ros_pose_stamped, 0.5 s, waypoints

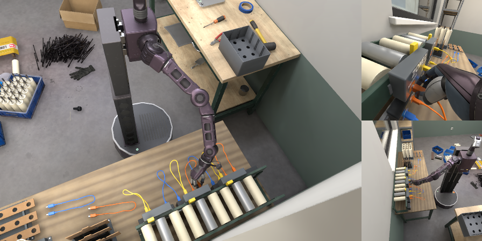R 189 -733 907, 10 -51 -86, -98 -20 0, 9, tips 10 29 104, 19 51 105, 2 50 105, -9 36 47, -18 35 42. Base. Camera -98 -1031 2232, 19 45 -87, 96 -26 8
pose: {position: {x: 0.1888, y: -0.7331, z: 0.9072}, orientation: {x: 0.748, y: -0.608, z: 0.207, w: 0.170}}
gripper: {position: 0.0091}
thumb: {thumb_x: 0.0104, thumb_y: 0.0287, thumb_z: 0.1039}
index: {index_x: 0.0189, index_y: 0.0511, index_z: 0.1050}
middle: {middle_x: 0.0020, middle_y: 0.0497, middle_z: 0.1051}
ring: {ring_x: -0.0085, ring_y: 0.0364, ring_z: 0.0468}
little: {little_x: -0.0184, little_y: 0.0353, little_z: 0.0424}
base: {forward: 0.0000, left: 0.0000, turn_left: 0.000}

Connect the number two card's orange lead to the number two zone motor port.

pose: {position: {x: 0.1929, y: -0.7415, z: 0.9059}, orientation: {x: 0.750, y: -0.604, z: 0.211, w: 0.169}}
gripper: {position: 0.0000}
thumb: {thumb_x: 0.0168, thumb_y: 0.0557, thumb_z: 0.0911}
index: {index_x: 0.0176, index_y: 0.0378, index_z: 0.1001}
middle: {middle_x: 0.0040, middle_y: 0.0361, middle_z: 0.0984}
ring: {ring_x: -0.0087, ring_y: 0.0361, ring_z: 0.0468}
little: {little_x: -0.0181, little_y: 0.0353, little_z: 0.0423}
base: {forward: 0.0000, left: -0.0003, turn_left: 0.000}
